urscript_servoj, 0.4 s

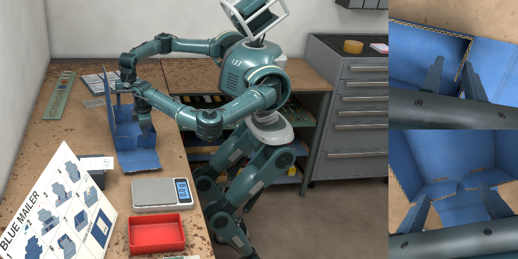R joints 88 27 -86 82 88 -92 143, 523 -116 86, -1 1 -100, 100 3 -1, 75. L joints 81 33 -80 90 93 -86 56, 488 96 75, -6 -23 -97, 0 97 -23, 30. Torso joints 318. Base. Camera 690 1509 913, -24 -83 -50, -97 24 6
servoj([1.5290, 0.4675, -1.5078, 1.4235, 1.5373, -1.6088, 2.4988]) # right
rq_move(80) # right
servoj([1.4132, 0.5761, -1.3996, 1.5686, 1.6239, -1.4959, 0.9696]) # left
rq_move(186) # left
set_torso([0.318])
set_base([0.000, 0.000, 0.0000])

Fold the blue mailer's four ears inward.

servoj([1.5119, 0.4730, -1.5235, 1.4381, 1.5153, -1.5879, 2.5082]) # right
rq_move(79) # right
servoj([1.4487, 0.7526, -1.3605, 1.5714, 1.6814, -1.4973, 0.8178]) # left
set_torso([0.317])
set_base([0.000, 0.000, 0.0002])
